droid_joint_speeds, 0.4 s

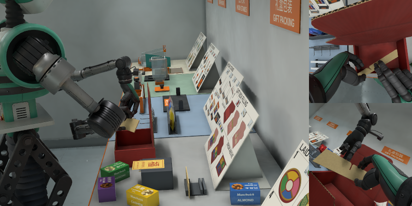R joints 43 19 -107 100 -55 -89 107, 392 68 151, 81 13 -57, 56 9 82, 38, tips 15 23 124, 24 74 126, 6 77 125, -10 42 57, -22 41 52. L joints 38 33 -43 99 50 -101 51, 415 134 166, -57 -13 -81, -81 -9 58, 23, tips 15 -28 124, 24 -67 125, 6 -66 125, -10 -40 66, -21 -39 60. Torso joints 406. Base. Camera -198 -1546 697, 40 88 -26, 90 -43 -6

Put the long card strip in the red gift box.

[0.00, 0.00, 0.00, 0.00, 0.00, 0.00, 0.00, 0.76, 0.000, 0.000, 0.000, 0.000, 0.000, 0.000, 0.000, 0.000, 0.000, 0.000, 0.000, 0.000, 0.000, 0.000, 0.000, -0.08, 0.02, -0.02, 0.05, -0.03, 0.05, 0.02, 0.75, 0.000, 0.000, 0.000, 0.000, 0.000, 0.000, 0.000, 0.000, 0.000, 0.000, 0.000, 0.000, 0.000, 0.000, 0.000, 0.000, 0.000, 0.000, 0.000]
